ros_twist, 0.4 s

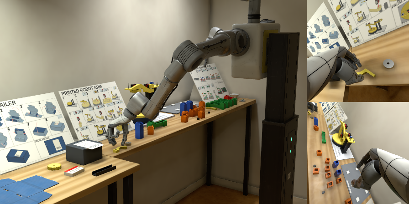R 527 -297 321, 0 1 -100, 76 65 0, 26, tips 14 21 134, 17 80 135, 7 47 80, -11 44 71. L 442 650 40, 0 0 -100, -93 -37 0, 25, tips 15 -30 135, 25 -71 135, 6 -72 135, -11 -43 71. Base. Camera -759 2057 604, 57 -80 -20, -82 -58 0

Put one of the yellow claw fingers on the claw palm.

right_twist: {linear: {x: 0.000, y: 0.000, z: 0.000}, angular: {x: 0.00, y: 0.00, z: 0.00}}
right_gripper: {position: 0.026}
right_thumb: {thumb_x: 0.000, thumb_y: 0.000, thumb_z: 0.000}
right_index: {index_x: 0.000, index_y: 0.000, index_z: 0.000}
right_middle: {middle_x: 0.000, middle_y: 0.000, middle_z: 0.000}
right_ring: {ring_x: 0.000, ring_y: 0.000, ring_z: 0.000}
left_twist: {linear: {x: 0.005, y: -0.006, z: -0.019}, angular: {x: 0.00, y: 0.00, z: 0.02}}
left_gripper: {position: 0.025}
left_thumb: {thumb_x: 0.000, thumb_y: 0.000, thumb_z: 0.000}
left_index: {index_x: 0.000, index_y: 0.000, index_z: 0.000}
left_middle: {middle_x: 0.000, middle_y: 0.000, middle_z: 0.000}
left_ring: {ring_x: 0.000, ring_y: 0.000, ring_z: 0.000}
cmd_vel: {linear: {x: 0.000, y: 0.000}, angular: {z: 0.000}}
